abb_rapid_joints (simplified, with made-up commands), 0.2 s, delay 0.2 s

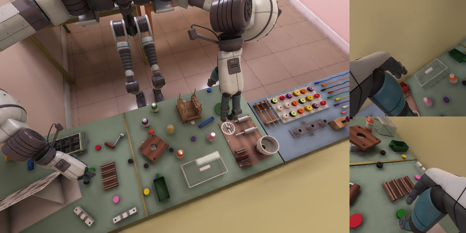R joints 121 66 -97 101 88 -43 -3, 777 -331 43, 0 0 -100, 80 60 0, 19, tips 21 31 153, 23 86 155, 9 54 93. L joints 110 55 -51 118 63 -97 52, 724 238 300, 0 0 -100, -100 0 0, 119, tips 22 14 152, 30 -130 154, 6 -130 154. Torso joints 292. Base. Camera 957 14 767, -41 12 -91, 27 96 0
T_ROB_R: MoveAbsJ [121.3,66.2,-97.2,100.5,88.1,-42.6,-3.2], v10, fine, tool0;
T_ROB_R: g_MoveTo 18.6;
T_ROB_R: Set_thumb [21.3,30.9,153.3];
T_ROB_R: Set_index [22.8,85.5,154.7];
T_ROB_R: Set_middle [8.7,54.2,92.8];
T_ROB_L: MoveAbsJ [110.4,54.6,-50.7,118.1,62.7,-96.9,51.8], v10, fine, tool0;
T_ROB_L: g_MoveTo 119.0;
T_ROB_L: Set_thumb [21.6,13.6,151.9];
T_ROB_L: Set_index [29.9,-129.6,153.6];
T_ROB_L: Set_middle [5.8,-130.1,154.5];
Set_torso [292.4];
Set_base [0.0,0.0,0.0];

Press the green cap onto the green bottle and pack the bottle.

T_ROB_R: MoveAbsJ [120.5,66.0,-97.6,100.2,87.5,-41.5,-3.2], v50, fine, tool0;
T_ROB_R: Set_thumb [21.2,31.0,153.3];
T_ROB_R: Set_index [21.9,85.2,154.6];
T_ROB_R: Set_middle [8.7,54.0,92.7];
T_ROB_L: MoveAbsJ [110.3,54.5,-50.7,118.1,62.6,-96.8,51.7], v10, fine, tool0;
Set_base [0.0,0.1,0.0];
